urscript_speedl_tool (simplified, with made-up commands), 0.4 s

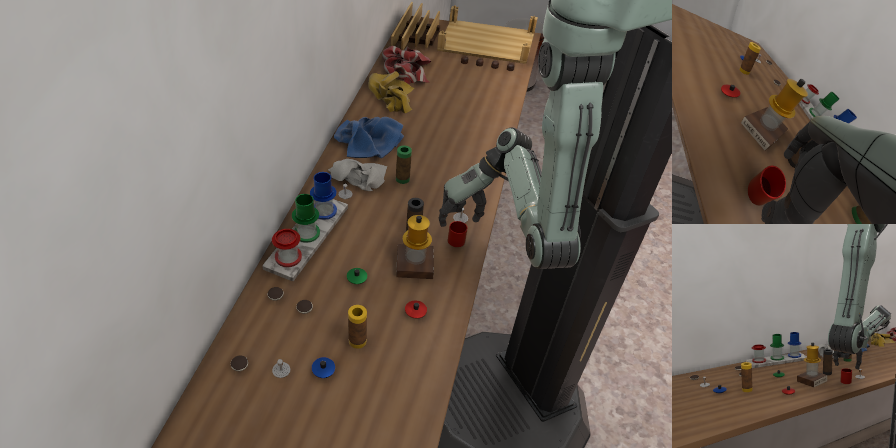R 312 1242 1264, -1 100 0, -98 -1 -17, 50, tips 19 9 148, 19 103 150, 8 53 90, -13 48 80. Base. Camera 2180, -2 70 71, 100 3 0

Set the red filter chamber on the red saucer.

speedl(in_tool([0.000, 0.002, 0.042, 0.00, 0.00, 0.00]), a=5)
rq_move(164)
set_thumb([0.000, 0.015, 0.000])
set_index([0.000, -0.013, 0.000])
set_middle([0.000, 0.000, 0.000])
set_ring([0.000, 0.000, 0.000])
set_base([0.000, 0.000, 0.000])
